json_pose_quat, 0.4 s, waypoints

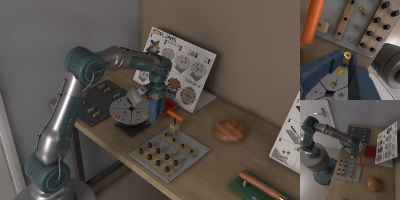R 392 -359 108, -18 10 -98, -83 52 20, 16. Base. Camera -977 -443 1202, 81 6 -59, 6 -100 -1
{"arm": {"position": [0.392, -0.359, 0.108], "rotation": [0.054, 0.483, -0.870, -0.086], "gripper": 0.016}, "base": [0.000, 0.000, 0.000]}

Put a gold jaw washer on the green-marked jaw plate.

{"arm": {"position": [0.471, -0.302, 0.123], "rotation": [0.050, 0.483, -0.870, -0.088], "gripper": 0.013}}
